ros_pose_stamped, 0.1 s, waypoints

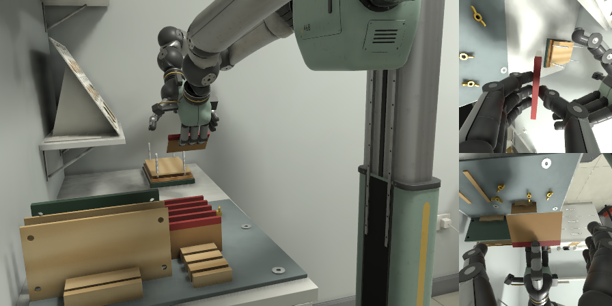R 451 -144 1092, -1 68 -73, -100 -2 -1, 126, tips 0 -84 140, 23 82 142, 0 82 142, -23 82 142. L 452 -79 1075, 0 -71 -70, 2 -70 71, 3, tips 0 11 145, 23 -10 146, 0 -10 147, -23 -10 146. Base. Camera 640 908 1236, -28 -94 -21, -96 29 -3
right_pose: {position: {x: 0.4513, y: -0.1437, z: 1.0918}, orientation: {x: -0.667, y: 0.649, z: 0.257, w: 0.259}}
right_gripper: {position: 0.1261}
right_thumb: {thumb_x: 0.0000, thumb_y: -0.0836, thumb_z: 0.1398}
right_index: {index_x: 0.0230, index_y: 0.0819, index_z: 0.1420}
right_middle: {middle_x: 0.0000, middle_y: 0.0824, middle_z: 0.1417}
right_ring: {ring_x: -0.0230, ring_y: 0.0819, ring_z: 0.1417}
left_pose: {position: {x: 0.4520, y: -0.0792, z: 1.0750}, orientation: {x: 0.922, y: 0.007, z: -0.002, w: 0.387}}
left_gripper: {position: 0.0029}
left_thumb: {thumb_x: 0.0000, thumb_y: 0.0109, thumb_z: 0.1446}
left_index: {index_x: 0.0230, index_y: -0.0101, index_z: 0.1462}
left_middle: {middle_x: 0.0000, middle_y: -0.0098, middle_z: 0.1468}
left_ring: {ring_x: -0.0230, ring_y: -0.0096, ring_z: 0.1465}
base: {forward: 0.0000, left: 0.0000, turn_left: 0.000}

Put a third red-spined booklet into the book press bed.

right_pose: {position: {x: 0.4504, y: -0.1429, z: 1.0915}, orientation: {x: -0.665, y: 0.653, z: 0.258, w: 0.254}}
right_thumb: {thumb_x: 0.0000, thumb_y: -0.0835, thumb_z: 0.1398}
right_index: {index_x: 0.0230, index_y: 0.0825, index_z: 0.1416}
right_middle: {middle_x: 0.0000, middle_y: 0.0819, middle_z: 0.1414}
right_ring: {ring_x: -0.0230, ring_y: 0.0820, ring_z: 0.1417}
left_pose: {position: {x: 0.4508, y: -0.0789, z: 1.0751}, orientation: {x: 0.922, y: 0.007, z: -0.002, w: 0.387}}
left_gripper: {position: 0.0000}
left_thumb: {thumb_x: 0.0000, thumb_y: -0.0124, thumb_z: 0.1324}
left_index: {index_x: 0.0230, index_y: 0.0026, index_z: 0.1404}
left_middle: {middle_x: 0.0000, middle_y: 0.0049, middle_z: 0.1406}
left_ring: {ring_x: -0.0230, ring_y: 0.0049, ring_z: 0.1403}
base: {forward: -0.0002, left: 0.0000, turn_left: 0.000}
